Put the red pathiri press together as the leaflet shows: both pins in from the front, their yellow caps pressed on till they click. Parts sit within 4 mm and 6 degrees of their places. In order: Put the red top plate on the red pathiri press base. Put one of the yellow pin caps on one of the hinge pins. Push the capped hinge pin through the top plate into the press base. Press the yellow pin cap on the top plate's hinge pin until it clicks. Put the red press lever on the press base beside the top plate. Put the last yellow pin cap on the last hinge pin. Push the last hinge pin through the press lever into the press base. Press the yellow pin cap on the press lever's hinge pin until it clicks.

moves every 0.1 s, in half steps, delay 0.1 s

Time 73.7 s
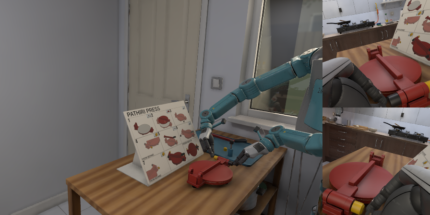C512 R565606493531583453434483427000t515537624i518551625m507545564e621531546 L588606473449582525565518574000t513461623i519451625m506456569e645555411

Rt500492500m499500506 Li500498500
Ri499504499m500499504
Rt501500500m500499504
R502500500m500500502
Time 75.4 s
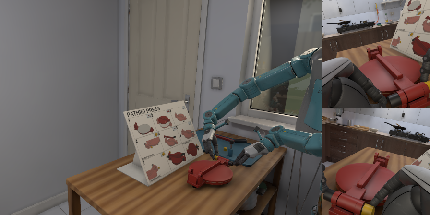C512 R569606490531583453434483427009t515530624i515563626m507544574e622530549 L588606473449582525565518574000t513461623i519451625m506456569e645555411

Rt500504500i501495500
Rt500501500i501497499
Rt500505498i501494497m500500498
Rt501509497i502490496m500500497
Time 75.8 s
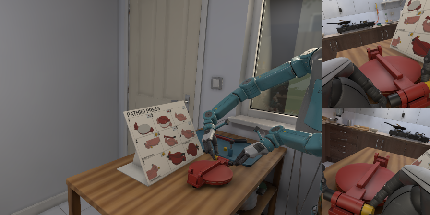C512 R569606490531583453434483427006t515531625i516561626m507544574e622530549 L588606473449582525565518574000t513461623i519451625m506456569e645555411

Rt501510497i501490497m500500497
R499500502t501510497m500500497
R497500503m500500497
Ri502490497m500500497
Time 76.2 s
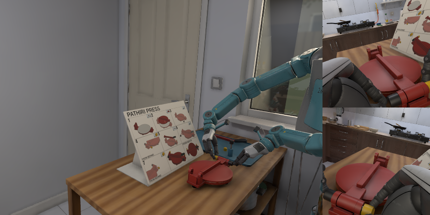C512 R569606490531583453434483427005t516532624i516560625m507544570e622530549 L588606473449582525565518574000t513461623i519451625m506456569e645555411

R495500505m500500497
R495500505
Rm500500497
Li499498500
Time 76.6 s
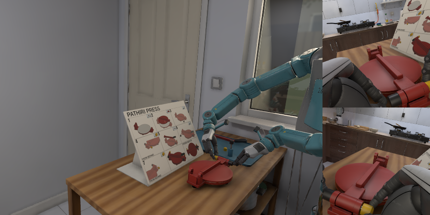C512 R568606490531583453434483427005t516532624i516560626m507544566e622530548 L588606473448582525565518574000t513461623i519451625m506456569e645555411

Rm500500497
Rt499509498 Li500498500
Rt499504499i500495499m500500499 Lt501498500i500496501
Rt500500499i500501500m500500501 Lt501503500i500491501m500500503
Rt500499500m500500502 Lt501508501i499486502m500500505
Rt500499500i500502500 Lt501509500i499482502m500500505
Rt500498500i500502500 Li498486501
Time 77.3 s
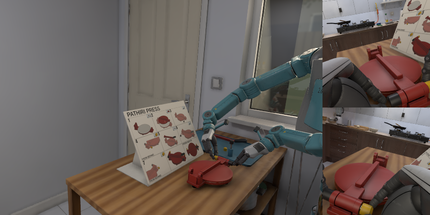C512 R568606491531583453434483427007t517530624i516561626m507544565e622530549 L588606473449582525565518574000t514464623i519447626m506457571e645555411

Rt500497500i500503500 Lt500502500i498496498
Ri500504500m500500501 Li499501498
Rt499499500m500499503 Lt501498501i499503499
Ri499502499m500498504
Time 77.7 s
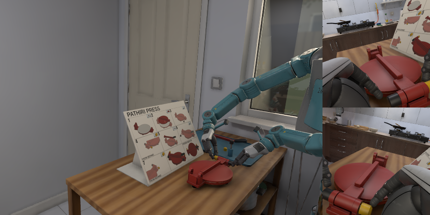C512 R568606491531583453434483427012t516528624i516564626m507544566e622530549 L588606473449582525565518574008t514470624i516437626m506456574e645555411

Rt499499500m500498504
Ri499501500m500499503
Lt500499500
R493498506m500500502 L503494497
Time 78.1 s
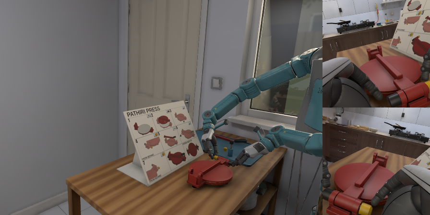C512 R568606491531583453434483427012t515527624i515567625m507542571e622530549 L588606473449582525565518574006t515468624i516438626m506456574e645555411

R483496516 L509486494
R478482520m499501502 L513474493
R482464519 L515464492
R486452518 L513460493t500499500
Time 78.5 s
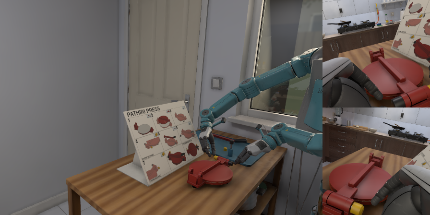C512 R565603494531583453434483427013t515527624i515567626m506542573e621530547 L590602471449582526565517574006t515468624i516438626m506456574e645556409

R490454517m500501501 L511462495
R494468510 L507474496
R497486505 L503488497
hold
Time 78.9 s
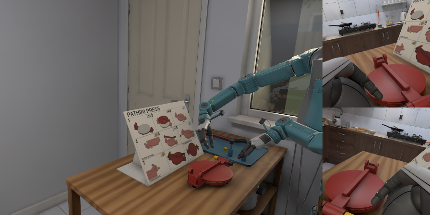C512 R563595497531583453434483427013t515527624i515567626m506543574e621524552 L592595470449582526565518574005t515467624i516438626m506456574e644556406

R500500500
hold
B501502496
B503506487
B505512474
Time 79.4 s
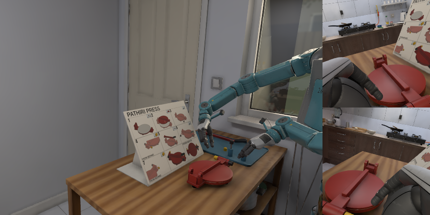C512 R563595497530583453433483427014t515527624i515567626m506543574e621524552 L592595471449582526565518574005t515467624i516438626m506456574e644556406

B508517461
B510522450
B512525441
B514528434
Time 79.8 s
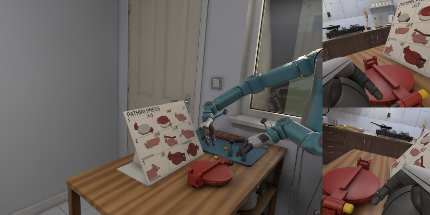C512 R566595505524583449425483437014t515527624i515567626m506543574e629524552 L592595475452582532574518565005t515467624i516438626m506456574e636556404

B516531428
B517532425
B516532425
B516531427
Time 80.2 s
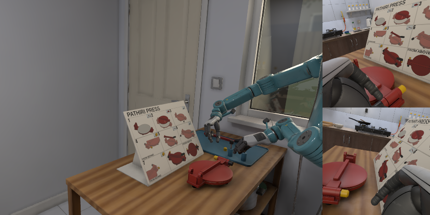C512 R573595517512583445413483455014t515527624i515567626m506543574e645524549 L592595482461582542587518547005t515467624i516438626m506456574e620556403

B515529432
B513526438
B511523447
B509519457
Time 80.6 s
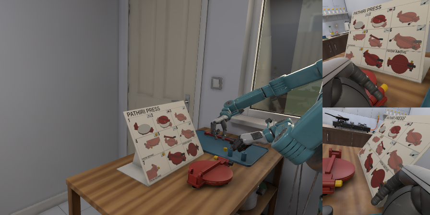C512 R582595526501583444405483473014t515527624i515567626m506543574e659524543 L593595488470582549594518528005t515467624i516438626m506456574e604556405

B506513469
B503508481
hold
hold
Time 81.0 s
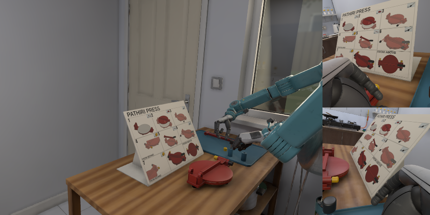C512 R586595529496583444403483481014t515527624i515567626m506543574e666524539 L594595491474582551596518520005t515467624i516438626m506456574e597556408

hold
hold
hold
hold
Rt499494502i500507502m500501506
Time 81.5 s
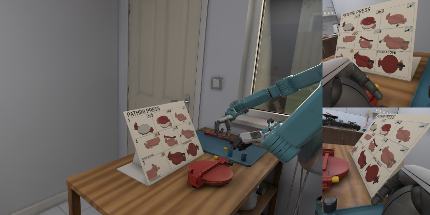C512 R586595529496583444403483481014t515527624i515567626m506543574e666524539 L594595490474582551596518521005t515467624i516438626m506456574e597556408

Rt499481503i500519502m499504524
Rt500471501i503530500m498535547
Rt501469497i502529497m497559542
Rt501479496i506519496m499555523
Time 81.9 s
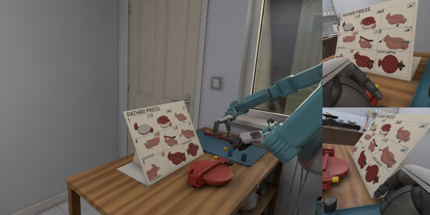C512 R586595529496583444403483481058t515504627i516592627m504560614e666524539 L594595490474582551596518521005t515467624i516438626m506456574e597556408

hold
Rm501512500
Ri501504499
hold
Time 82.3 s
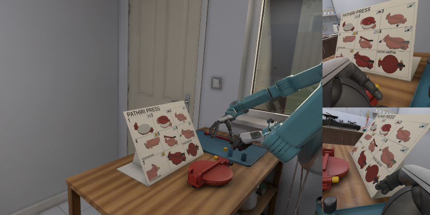C512 R586595529496583444403483481096t516489623i521601626m504605625e666524539 L594595490474582551596518521005t515467624i516438626m506456574e597556408

hold
hold
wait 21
R489494504502510504500t500509501i500496501m500496499
R478490508504518508500t500515502i500490501m500490500
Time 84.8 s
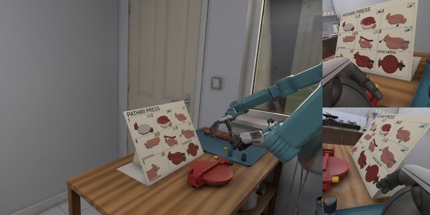C512 R586595529496583444403483481096t516488623i521605624m504606626e666524539 L594595490474582551596518521005t515467624i516438626m506456574e597556408

R470486511505526512500t499516501i500488501m500488500
R465484515506532515500t499513500i500492499m500488500
R462480518506534515500t500511500i500492499m500488500
R462480518506536515500t500512500i500490500m500488500
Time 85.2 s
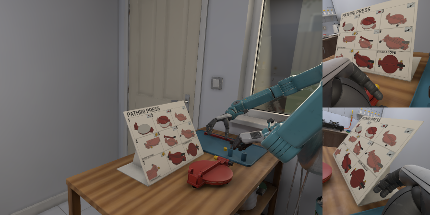C512 R580592532480584449403476498072t515505625i521592626m504594625e671524541 L594595490474582551596518520005t515467624i516438626m506456574e597556408

R465480520504536514500t500513500i500488500m500488500
R468480526504538514500t500511500i500488500m500488500
R473480530503538513500t500509500i500488500m500488500
R476480532503538513500t500507500i500488500m500488500
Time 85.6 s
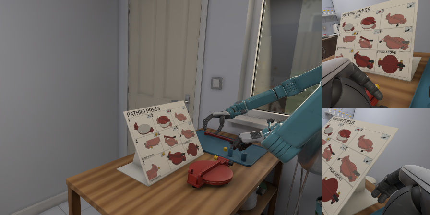C512 R571588537460582460409466522044t515520625i521579626m504578625e675525541 L594595490474582551596518521005t515467624i516438626m506456574e597556408

R479482535502538510500t500502499i500497499m500499499
R484482539501538508500i500498500m500498500
R488482540499538507500t500500499i500498500m500499500
R493486541499538507500t500505500i500495500m500496500
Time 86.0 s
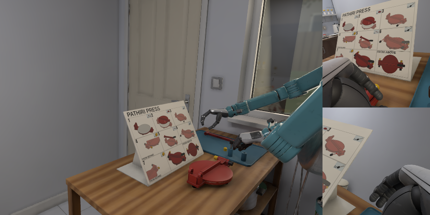C512 R566584545445579474421459546031t515525624i521570625m504571625e678528540 L594595490474582551596518521005t515467624i516438626m506456574e597556408

R495488540498540506500t500500501i500498500m500498500
R500490541497540503500i500499500
R507492542496538502500t500503499i500496499m500497499
R510494544496538502500t500501500i499500500m500499500e497504497
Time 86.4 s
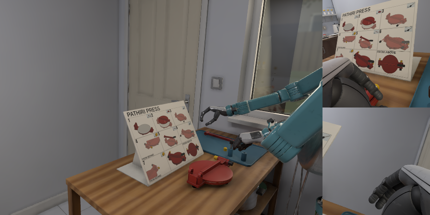C512 R565581554437577490439458567026t515526624i521567625m504568625e678531538 L594595490474582551596518521005t515467624i516438626m506456574e597556408

R513498541496540502500i500501500e495504496
R517500540496540499500
R521504538493538496500
R525506536493538496500
